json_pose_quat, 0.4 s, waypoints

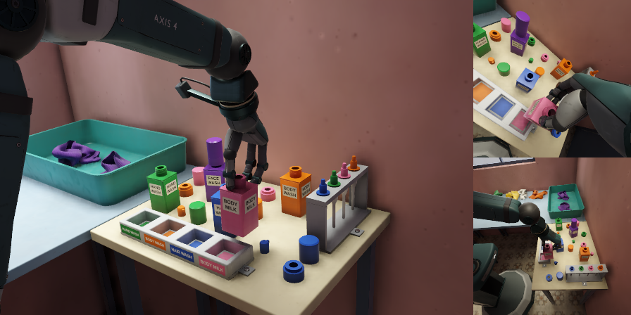R 559 72 949, -32 5 -94, 95 -1 -33, 34, tips 15 21 124, 24 69 125, 7 71 125. Base. Camera 7 -395 1269, 71 61 -35, 63 -78 -7
{"arm": {"position": [0.559, 0.072, 0.949], "rotation": [0.133, -0.704, -0.690, 0.100], "gripper": 0.034, "thumb": [0.015, 0.021, 0.124], "index": [0.024, 0.069, 0.125], "middle": [0.007, 0.071, 0.125]}, "base": [0.000, 0.000, 0.000]}

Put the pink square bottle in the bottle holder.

{"arm": {"position": [0.523, 0.083, 0.938], "rotation": [0.128, -0.691, -0.705, 0.101], "gripper": 0.019, "thumb": [0.016, 0.039, 0.120], "index": [0.023, 0.060, 0.123], "middle": [0.006, 0.061, 0.122]}}
